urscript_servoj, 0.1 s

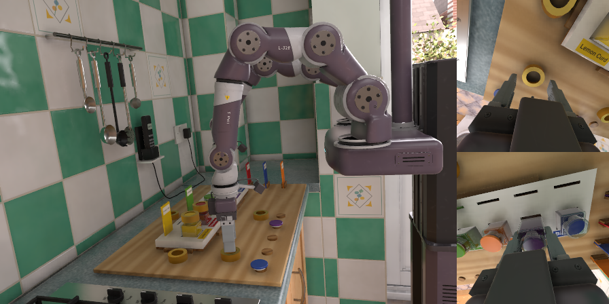R joints -5 51 17 75 0 36 5, 535 -145 101, 0 1 -100, 0 -100 -1, 49. L joints 14 35 36 98 0 11 0, 395 275 62, 1 0 -100, 26 -97 0, 66. Torso joints 882. Base. Camera 122 1064 443, 30 -94 -18, -95 -29 -10
servoj([-0.0903, 0.8888, 0.3022, 1.3110, 0.0085, 0.6330, 0.0874]) # right
rq_move(121) # right
servoj([0.2514, 0.6130, 0.6232, 1.7033, -0.0010, 0.1908, 0.0087]) # left
rq_move(77) # left
set_torso([0.882])
set_base([0.000, 0.000, 0.0000])

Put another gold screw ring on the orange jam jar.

servoj([-0.0914, 0.8858, 0.3041, 1.3147, 0.0080, 0.6303, 0.0890]) # right
rq_move(148) # right
servoj([0.2503, 0.6195, 0.6239, 1.6984, -0.0002, 0.1886, 0.0090]) # left
